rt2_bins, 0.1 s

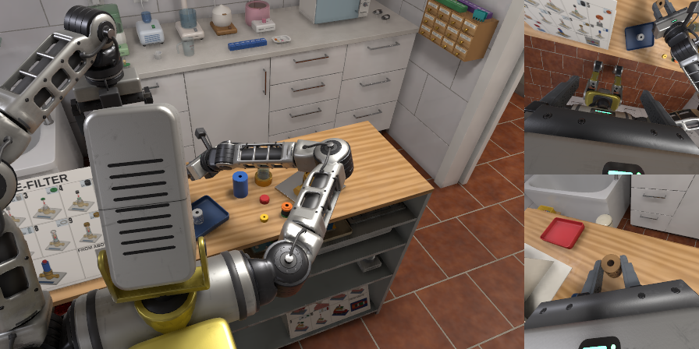R 575 -130 126, 65 44 -62, 56 -83 0, 31. L 341 12 464, 0 0 -100, 0 -100 0, 110. Base. Camera -332 -29 931, 68 -26 -68, -35 -94 1

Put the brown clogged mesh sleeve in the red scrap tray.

0 134 147 124 128 129 139 192 128 128 128 128 128 128 0 128 128 128
